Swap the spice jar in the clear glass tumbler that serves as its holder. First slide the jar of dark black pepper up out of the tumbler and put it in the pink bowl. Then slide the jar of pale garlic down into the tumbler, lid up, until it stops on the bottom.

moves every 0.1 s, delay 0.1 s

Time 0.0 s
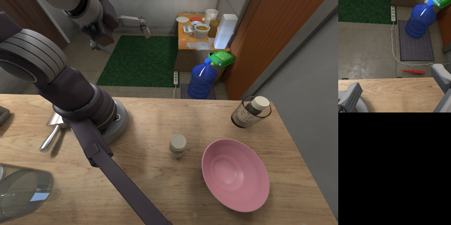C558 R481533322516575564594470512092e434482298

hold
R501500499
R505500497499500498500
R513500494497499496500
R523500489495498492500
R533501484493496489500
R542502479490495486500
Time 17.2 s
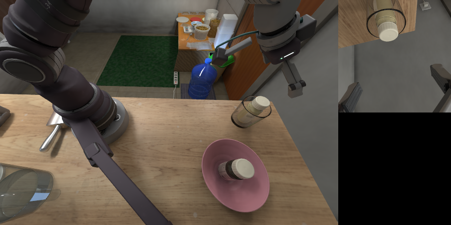C558 R565540301568573502498500600092e487500303

hold
hold
hold
hold
hold
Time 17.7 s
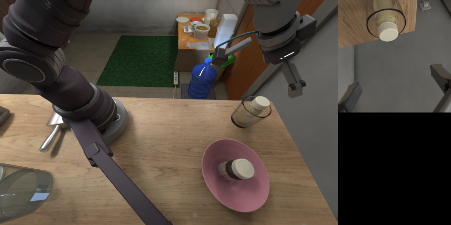C558 R565540301568573502498500600092e487500303

hold
hold
hold
hold
hold
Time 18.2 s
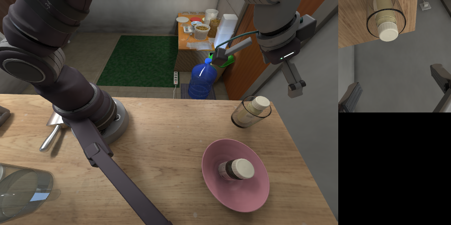C558 R565540301568573502498500600092e487500303

done
